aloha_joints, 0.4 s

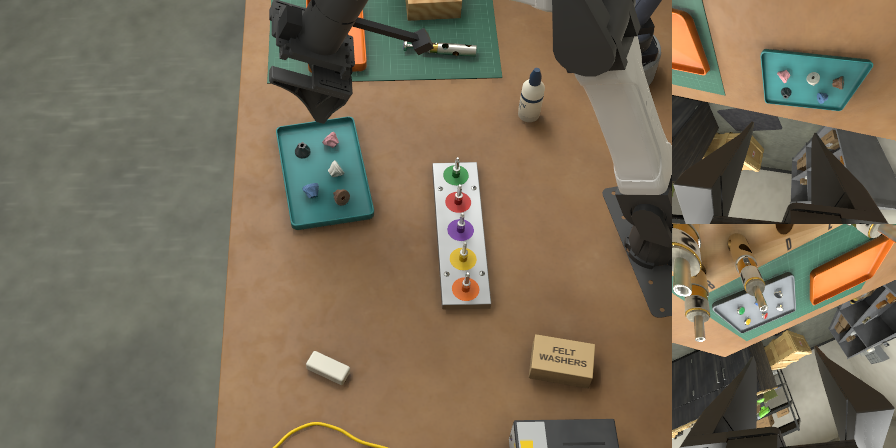R joints -10 -39 137 38 81 11, 303 -309 932, 70 3 -71, 20 95 24, 75. L joints 33 26 73 58 101 23, 441 66 923, 43 -6 -90, 14 99 0, 75. Camera 545 932 1901, -7 -56 -83, -98 18 -3
[0.585, 0.453, 1.273, 1.005, 1.760, 0.404, 1.00, -0.180, -0.683, 2.393, 0.664, 1.414, 0.191, 1.00]

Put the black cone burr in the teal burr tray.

done
